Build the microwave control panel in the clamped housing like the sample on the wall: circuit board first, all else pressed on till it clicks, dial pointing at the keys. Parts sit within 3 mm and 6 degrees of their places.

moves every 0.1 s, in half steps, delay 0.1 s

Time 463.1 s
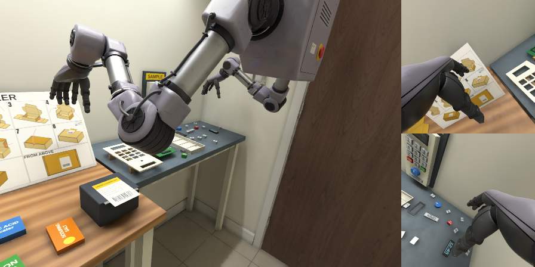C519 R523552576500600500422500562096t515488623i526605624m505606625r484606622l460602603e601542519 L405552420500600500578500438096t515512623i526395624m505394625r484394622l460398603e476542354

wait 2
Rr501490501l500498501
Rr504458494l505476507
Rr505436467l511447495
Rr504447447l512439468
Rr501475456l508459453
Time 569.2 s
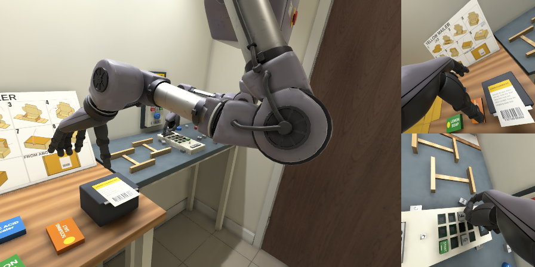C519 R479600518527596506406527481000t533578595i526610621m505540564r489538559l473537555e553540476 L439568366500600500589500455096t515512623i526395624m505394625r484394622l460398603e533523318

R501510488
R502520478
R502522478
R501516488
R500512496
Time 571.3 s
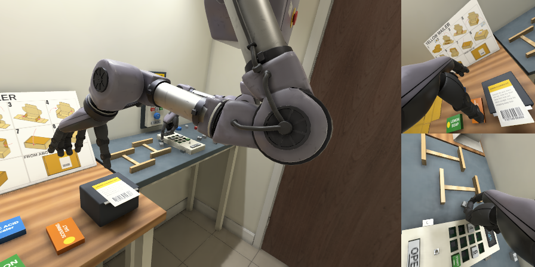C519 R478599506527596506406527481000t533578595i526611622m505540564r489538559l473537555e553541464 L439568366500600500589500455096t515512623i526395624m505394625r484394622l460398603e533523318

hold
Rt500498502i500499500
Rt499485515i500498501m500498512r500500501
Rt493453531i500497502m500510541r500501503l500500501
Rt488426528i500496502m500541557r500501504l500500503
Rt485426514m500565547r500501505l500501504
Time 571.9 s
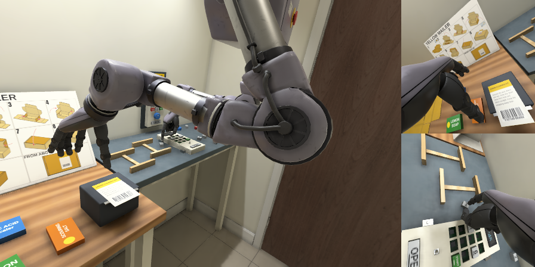C519 R478599506527596506406527481024t528539623i526608623m505548603r489538561l473536556e553541465 L439568366500600500589500455096t515512623i526395624m505394625r484394622l460398603e533523318

Rt488449500i500498501m500557522r500501504l500501504
Rm500530503r500502504
Rm500511499
Rt499497499r500501501
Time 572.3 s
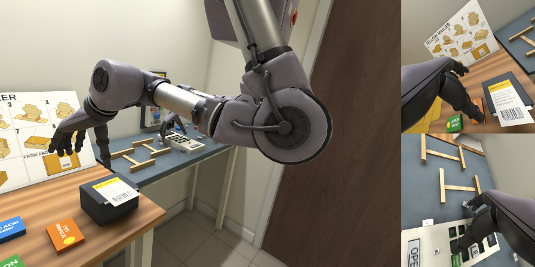C519 R478599506527596506406527481096t516489624i526606624m505603625r489540566l473537559e553541465 L439568366500600500589500455096t515512623i526395624m505394625r484394622l460398603e533523318

R502494504500502500500t499506501i499494501m500496500
R507482510500504500500t499510501i499491501m500491500
R522474529504510503500t499511501i499489501m500488500
R541478557507520505500t500510500i499490500m500488500
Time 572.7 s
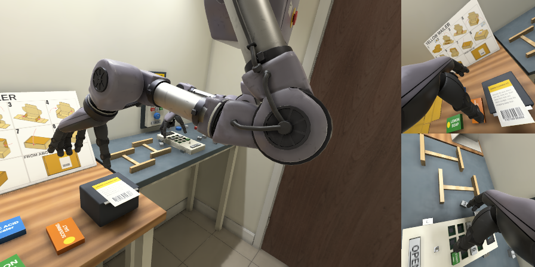C519 R480596509526596506405527485084t515497624i525597625m505597625r489540566l473537559e556541467 L439568366500600500589500455096t515512623i526395624m505394625r484394622l460398603e533523318

R558486580508526507500t500510500i499489500m500488500
R564494593509530509500t500511500i499489500m500489500
R569498597511534508500t500511500i499489500m500489500
R568500595511534508500t500512500i499489500m500489500
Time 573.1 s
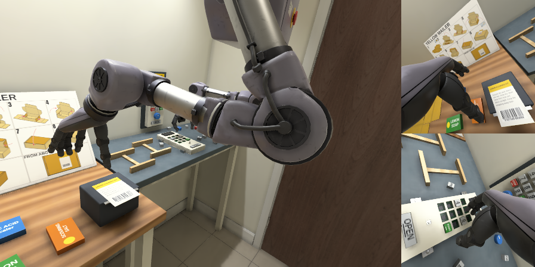C519 R491594526523597507403523504062t515508624i524585626m505584625r489540566l473537559e570536479 L439568366500600500589500455096t515512623i526395624m505394625r484394622l460398603e533523318

R570500599513534507500t500511500i499489500m500489500
R570500599514534506500t500509500i500495500m500495500
R568500595514534504500t500502500i500495500m500496500
R568500595514534504500t500502500
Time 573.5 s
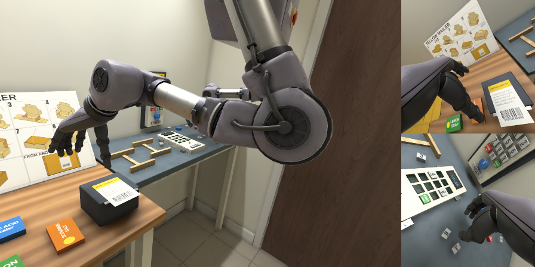C519 R506594547520597510406517531039t515520625i523574626m505573625r489540566l473537559e585524493 L439568366500600500589500455096t515512623i526395624m505394625r484394622l460398603e533523318

R570500599515532503500t500504499i500495499m500497499
R568502595514532502500t500501500i500499500m500500501
R569502597513534500500t500501500
R568502600515534499500
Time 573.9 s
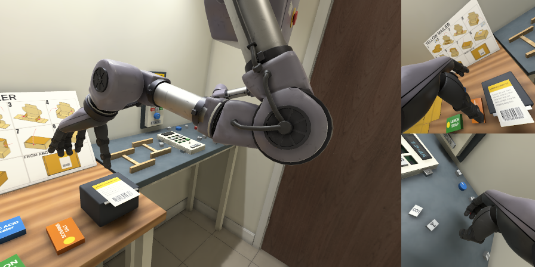C519 R521594568522597513417511554034t515522624i523571625m505572625r489540566l473537559e592514503 L439568366500600500589500455096t515512623i526395624m505394625r484394622l460398603e533523318

R567502598515534499500
R569504597515536499500m500499499
R567514598516534496500
R567536598515534494500
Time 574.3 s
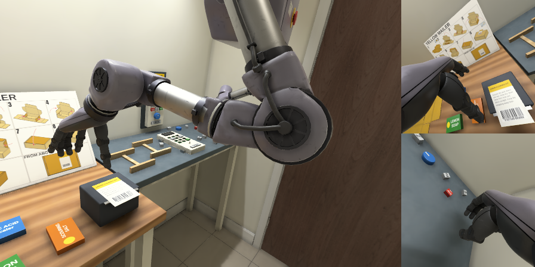C519 R536594589526595517433505574035t515522624i523572626m505572625r489540566l473537559e590511508 L439568366500600500589500455096t515512623i526395624m505394625r484394622l460398603e533523318

R558550585513530495500
R540546558510520497500
R524536533507512496500
R508526511503506496500
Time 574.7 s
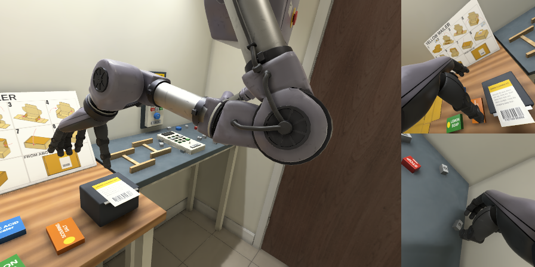C519 R547603606531593518449500586034t515522624i523572626m505571625r489540566l473537559e575519510 L439568366500600500589500455096t515512623i526395624m505394625r484394622l460398603e533523318

R499518498
R498510496
R500506500
hold
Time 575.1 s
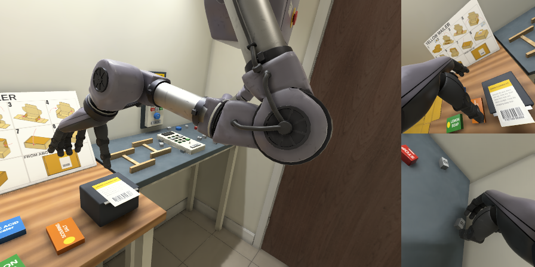C519 R548606606533593518450500587034t515522624i523572626m505571625r489540566l473537559e568521510 L439568366500600500589500455096t515512623i526395624m505394625r484394622l460398603e533523318

hold
hold
R500506500
R501512502500502500500
R501516502
